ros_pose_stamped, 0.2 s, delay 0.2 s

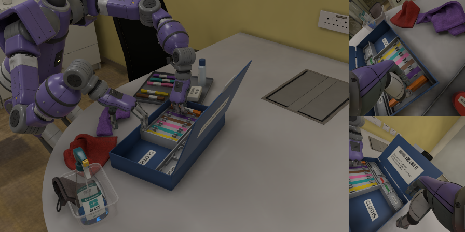R 523 -346 213, 8 2 -100, 96 26 8, 72, tips 15 3 124, 21 90 126, 4 91 125, -13 91 121. L 576 25 55, 15 38 -91, 21 89 40, 9, tips 15 -35 124, 21 -59 126, 5 -59 125, -13 -54 121. Base. Camera 966 -1146 847, -28 78 -56, 95 32 -4
right_pose: {position: {x: 0.5229, y: -0.3462, z: 0.2126}, orientation: {x: 0.608, y: 0.793, z: 0.032, w: 0.026}}
right_gripper: {position: 0.0721}
right_thumb: {thumb_x: 0.0151, thumb_y: 0.0033, thumb_z: 0.1244}
right_index: {index_x: 0.0214, index_y: 0.0900, index_z: 0.1258}
right_middle: {middle_x: 0.0041, middle_y: 0.0908, middle_z: 0.1254}
right_ring: {ring_x: -0.0127, ring_y: 0.0912, ring_z: 0.1215}
left_pose: {position: {x: 0.5763, y: 0.0246, z: 0.0550}, orientation: {x: 0.122, y: 0.971, z: 0.200, w: 0.054}}
left_gripper: {position: 0.0092}
left_thumb: {thumb_x: 0.0149, thumb_y: -0.0346, thumb_z: 0.1242}
left_index: {index_x: 0.0209, index_y: -0.0589, index_z: 0.1256}
left_middle: {middle_x: 0.0047, middle_y: -0.0586, middle_z: 0.1249}
left_ring: {ring_x: -0.0126, ring_y: -0.0545, ring_z: 0.1214}
base: {forward: 0.0000, left: 0.0000, turn_left: 0.000}

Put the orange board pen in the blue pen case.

right_pose: {position: {x: 0.5229, y: -0.3463, z: 0.2127}, orientation: {x: 0.608, y: 0.793, z: 0.032, w: 0.026}}
right_gripper: {position: 0.0719}
right_thumb: {thumb_x: 0.0152, thumb_y: 0.0032, thumb_z: 0.1244}
right_index: {index_x: 0.0214, index_y: 0.0897, index_z: 0.1258}
right_middle: {middle_x: 0.0042, middle_y: 0.0904, middle_z: 0.1254}
right_ring: {ring_x: -0.0127, ring_y: 0.0909, ring_z: 0.1214}
left_pose: {position: {x: 0.5766, y: 0.0247, z: 0.0531}, orientation: {x: 0.122, y: 0.971, z: 0.200, w: 0.054}}
left_gripper: {position: 0.0000}
left_thumb: {thumb_x: 0.0160, thumb_y: -0.0481, thumb_z: 0.1202}
left_index: {index_x: 0.0203, index_y: -0.0485, index_z: 0.1219}
left_middle: {middle_x: 0.0048, middle_y: -0.0562, middle_z: 0.1240}
left_ring: {ring_x: -0.0123, ring_y: -0.0527, ring_z: 0.1206}
base: {forward: 0.0001, left: -0.0001, turn_left: 0.000}
